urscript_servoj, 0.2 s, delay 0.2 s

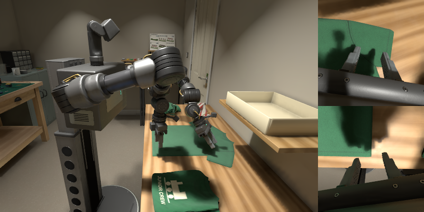R joints 112 4 -116 125 -58 5 1, 378 -60 87, 0 0 -100, 44 -90 0, 48. L joints 93 9 -109 88 -49 -30 -37, 661 12 69, 60 -21 -77, -34 -94 0, 46. Torso joints 681. Base. Camera 485 -828 566, -13 93 -34, 99 15 2
servoj([1.9487, 0.0614, -2.0287, 2.1811, -1.0089, 0.0806, 0.0248]) # right
rq_move(144) # right
servoj([1.6172, 0.1633, -1.9044, 1.5331, -0.8568, -0.5243, -0.6388]) # left
rq_move(148) # left
set_torso([0.681])
set_base([0.000, 0.000, 0.0000])

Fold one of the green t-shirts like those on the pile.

servoj([1.8628, -0.0117, -2.0483, 2.1499, -1.0166, -0.0005, 0.2202]) # right
rq_move(155) # right
servoj([1.5609, 0.0431, -1.9162, 1.2896, -0.7814, -0.4571, -0.7460]) # left
rq_move(155) # left
set_base([0.000, 0.000, -0.0004])
